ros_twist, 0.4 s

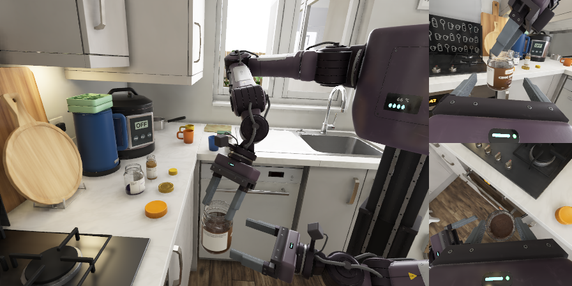R 473 -275 147, 54 1 -84, 2 -100 0, 67. L 446 -210 85, 37 -93 0, -93 -37 0, 104. Camera 801 42 477, -65 -68 -34, -73 68 4

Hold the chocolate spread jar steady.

right_twist: {linear: {x: 0.000, y: 0.000, z: 0.000}, angular: {x: 0.00, y: 0.00, z: 0.00}}
right_gripper: {position: 0.057}
left_twist: {linear: {x: 0.027, y: -0.067, z: -0.001}, angular: {x: 0.00, y: 0.00, z: 0.00}}
left_gripper: {position: 0.104}
